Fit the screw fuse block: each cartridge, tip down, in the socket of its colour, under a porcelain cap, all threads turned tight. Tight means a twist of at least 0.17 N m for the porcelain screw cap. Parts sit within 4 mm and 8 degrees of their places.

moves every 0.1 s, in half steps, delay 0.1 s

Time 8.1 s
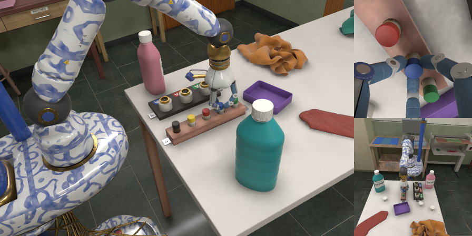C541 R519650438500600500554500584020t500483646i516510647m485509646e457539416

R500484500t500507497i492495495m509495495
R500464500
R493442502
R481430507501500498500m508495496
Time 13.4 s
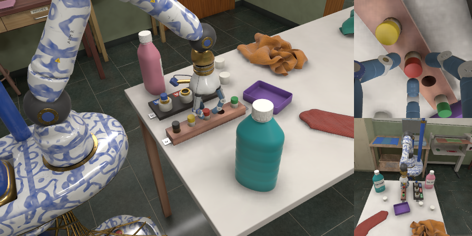C541 R507649432500600500554501584037t500473646i523513646m477513646e449533413

hold
hold
R498500501t500501500i498499500m501499500
R496502501t500507500i493496500m506496500
Rt500504500i498499500m502499500
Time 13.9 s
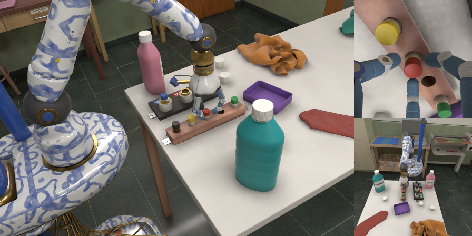C541 R507650432500600500554500584035t500474646i522513646m478513646e449533413

Rt500503499i495497498m505497498
Rt500500501i499499500m501500500
Rt500503501i497498501m503499501
Ri498499501
R500498500t500505500i496498500m503498501
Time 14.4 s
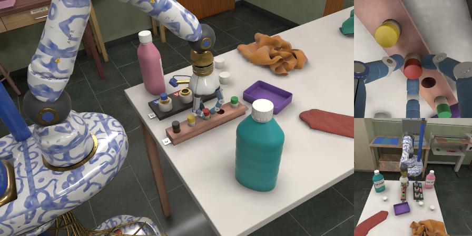C541 R507650432500600500554500584025t500479647i517510647m482511646e449533413

R500484500t500502499i497498499m502498499
R500466500t500506497i492496496m507496496
R497446503t500509495i488493493m512493493
R494432515t500510495i487493493m513493493
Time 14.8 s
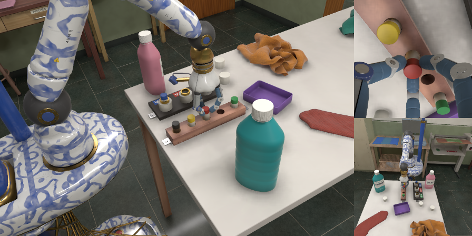C541 R507645433500600500555500584020t500482646i515509646m484509646e446531412

R479438542
R463456570t500509496
R455476589
R451490594
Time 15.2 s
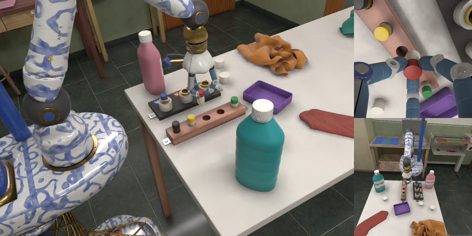C541 R501634443500600499555500584019t500483645i515508646m484509646e439528414

R456500587501498502500
R462502574
R471506556
R480508538
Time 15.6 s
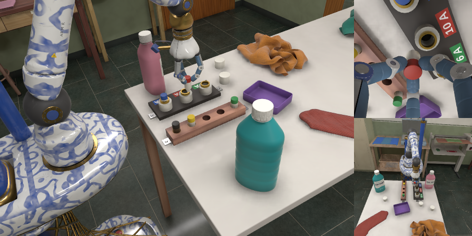C541 R492633461500600499554501584019t500483645i515508646m484509646e437528419

R490506520
hold
hold
R501500498
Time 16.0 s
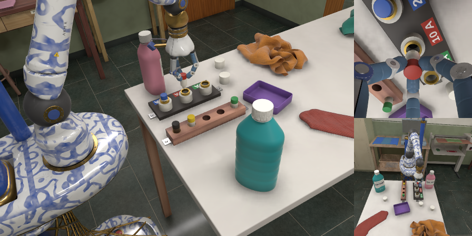C541 R490635464500600500554500584019t500483645i515508646m484509646e438529420

hold
hold
R500518500
R502534501
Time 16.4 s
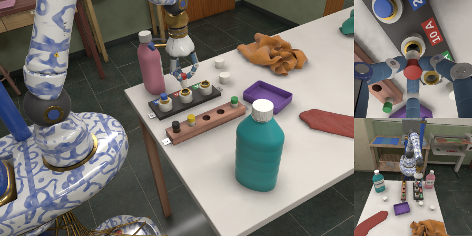C541 R490636464499600500554500584019t500483645i515508646m484509646e438529421

R504538501
R502532501
R500526500e506508516
R500524500e504508516
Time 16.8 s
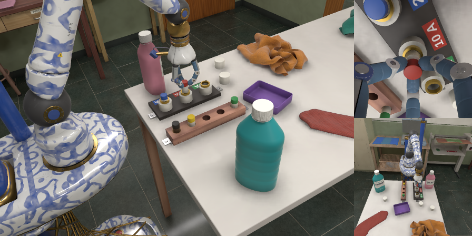C541 R491643465499600500554500584019t500483645i515508646m484509646e441532424

R500522500e505508510
R501520498e508506507
R501512498e505504504
Re502502501
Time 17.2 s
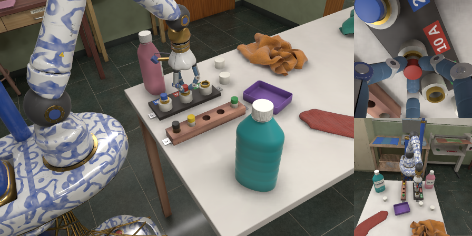C541 R491648464499600500554500584019t500483645i515508646m484509646e442533425

hold
hold
Rt500506497i491494495m509495495
R500498500t500502499i497498499m503498499
Rt500499500i501500500m499500500
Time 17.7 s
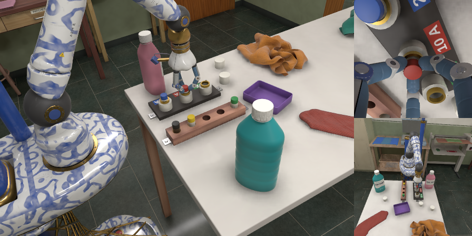C541 R491647464499600500554500584019t500482646i515508646m484509646e442533425

R500498500t500499500i501501500m499501500
Rt500498500i501501500m499501500
R500496500t500498500i502501500m498501500
R500480500t500495500i505503500m495503500
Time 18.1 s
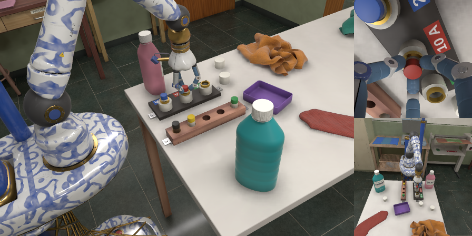C541 R491647464499600500554500584024t500480646i517509646m482510646e442533425

R505462497t500495500i506504500
R529456486501500496500t500495500
R557460471502500494500
R578476460504500493500t500498501
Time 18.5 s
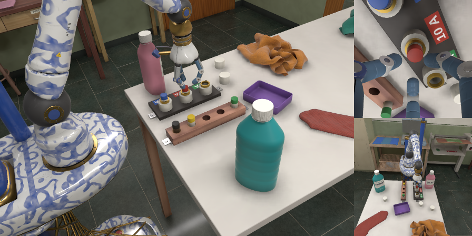C541 R497639462502600501554499584035t500474646i522513646m478513646e441531422

R590490456504500493500
R595500453m499500500
R595502455
R595506455497500503500
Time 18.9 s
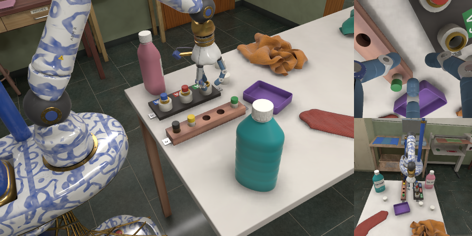C541 R517638452504600502554496584037t500473647i523513646m477513646e450535419

R590514456496502507500
R566534467496502505500
R539550482498500501500
R516548494
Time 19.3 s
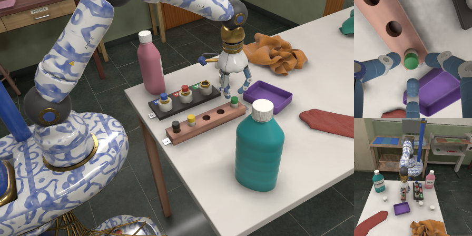C541 R531644445500600500554500584037t500473647i523513646m477513646e463545420

R504536499500500500500
R500520500
R498506499
hold
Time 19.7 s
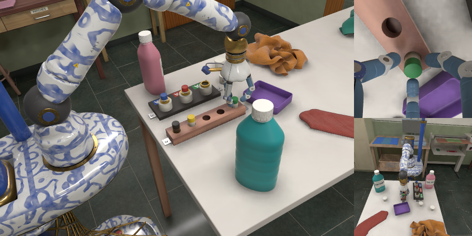C541 R531649445499600500554501584037t500473647i523513646m477513646e465547420

hold
hold
R500502500t500506500i496498501m504498501
R500504500t500511500i491495501m509495501
Rt500504499i496498499m504498499
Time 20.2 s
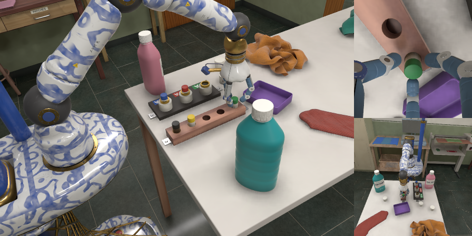C541 R531650445500600500554500584029t500478647i520512647m480511647e465548420

Rt500502499i498499499m502499499
Rt500503500i497498500m504498500
Rt500505499i494496498m506497498
Rt500509497i489493495m511494495
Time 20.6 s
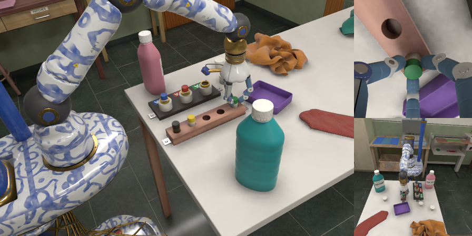C541 R531650445500600500554500584021t500482647i516510647m484509647e465548420

R500496500t500511495i486492492m514492492
R500484500
R500466500
R497444503
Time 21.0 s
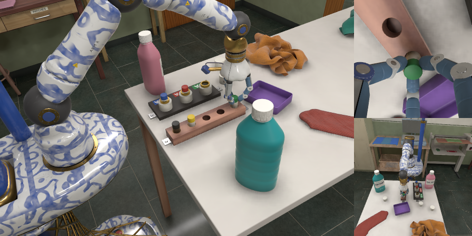C541 R531646445500600500554500584019t500483646i515509646m485509646e464546420

R488432513
R470438539
R450456564
R437478579
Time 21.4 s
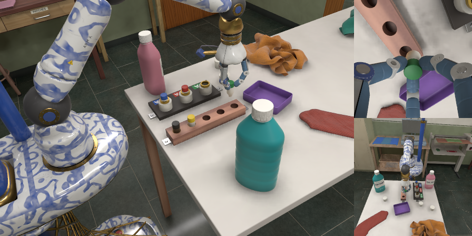C541 R526634452500600500554500584019t500483646i515509646m485509646e457541421

R434492583
R440500576
R447502568
R459504553
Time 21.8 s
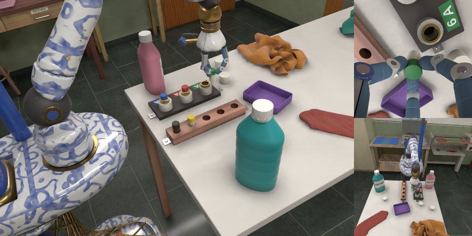C541 R513634469500600499554500584019t500483646i515509646m485509646e451539427

R473508534
R487508517
hold
R500500500
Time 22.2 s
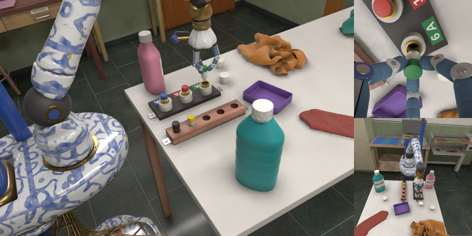C541 R509635474500600500554500584019t500483646i515509646m485509646e450539429

hold
Rt500510495i488493494m512492494
hold
R500502500
R502516501
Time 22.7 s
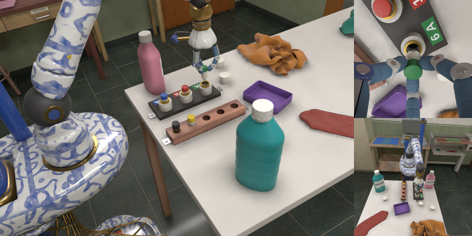C541 R509635474500600500554500584019t500483646i515509646m485509646e450539429

R502532501
R502536501
R500532500
R499526498
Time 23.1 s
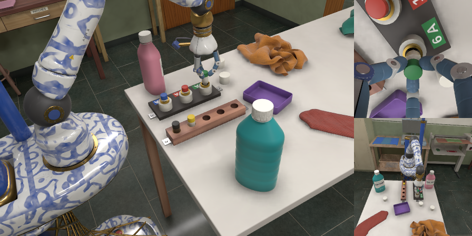C541 R509642474500600500554500584019t500483646i515509646m485509646e452541431

R501524498
R500522500
R500520500
R500512500
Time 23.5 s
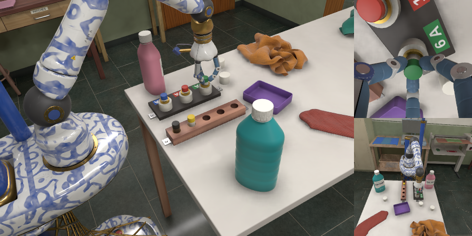C541 R509647474500600500554500584019t500483646i515509646m485509646e453543432

R500504500
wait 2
R500498500t500505498i494496497m506496497
R500496500t500501500i499500500m501500500
Rt500499500i501500500m499500500
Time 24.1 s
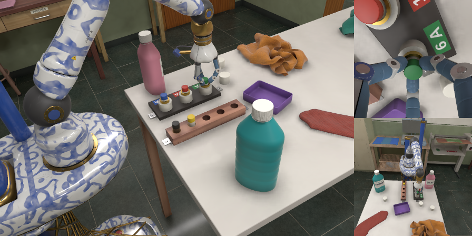C541 R509647474500600500554500584019t500483646i515509646m484509646e453543432

Rt500499500i501501500m499501500
Rt500498499i502501499m498501499
R500496500t500497500i502501500m498501500
R500480500500496500500t500491500i507504500m493504500
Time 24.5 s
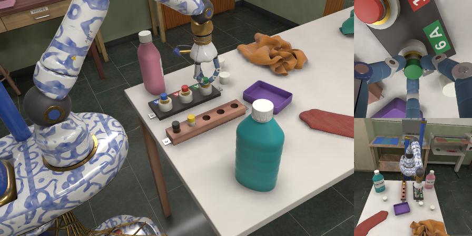C541 R509647474500600500554500584024t500481646i517510646m482510646e453543432

R502462501500490500500t500486500i512507500m488507500
R510450509500468500500t500487500i511506500
R523446521500444500500
R543464540500426500500
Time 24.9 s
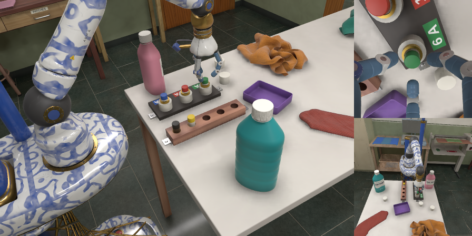C541 R511639475500600500539500592049t500467646i528516646m472516646e453542430

R557484554500416500500
R564506560500412500500
R562522558501414498500
R549536546502424499500
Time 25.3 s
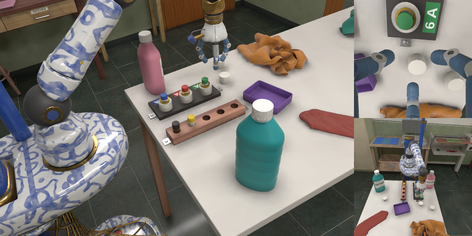C541 R523636486499600499480501598053t500465646i530517646m470517646e465557436

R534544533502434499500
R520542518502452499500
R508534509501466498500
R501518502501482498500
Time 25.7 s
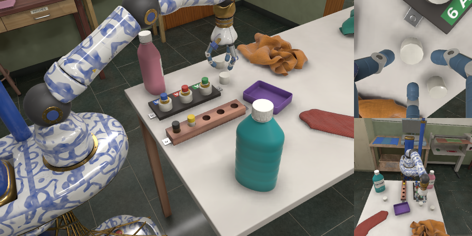C541 R529645492499600499441500581053t500465646i530517646m470517646e470567439

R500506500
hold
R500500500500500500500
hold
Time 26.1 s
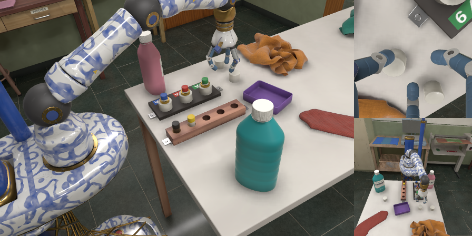C541 R529646492500600499437500577053t500465646i530517646m470517646e470567439

hold
B503500500
B510498500
B520496500
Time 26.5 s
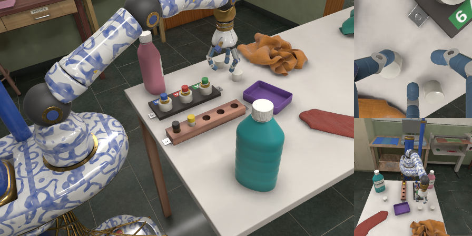C541 R530646493500600499436500577053t500465646i530517646m470517646e472567440

R502502499 B527495500
B529496500
B525496500
B517497501
